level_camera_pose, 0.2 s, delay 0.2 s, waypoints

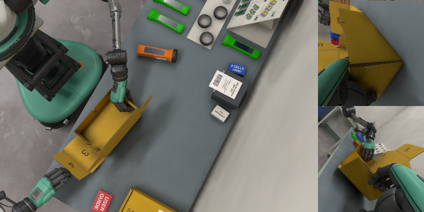R -371 1255 -60, 48 84 26, 45 -49 75, 51, tips 15 14 124, 21 80 125, 4 80 126, -13 81 121, -28 83 110. L -119 1307 235, 54 75 -37, 61 -5 79, 3, tips 11 -38 123, 20 -56 123, 5 -57 123, -13 -57 121, -27 -57 109. Base. Camera 1339, 0 99 17, 100 0 0
R407814235548584526545451575051t500500500i500500500m500500500r500500500l500500500 L470827309554575463561495579003t500500500i500500500m500500500r500500500l500500500 B500500500

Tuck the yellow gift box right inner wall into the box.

R418814246552577536542440568057t500497500i500502500m500503500r500502500l500502500 L471829309553577464561495579000t509465481i500516493m499506498r501505498
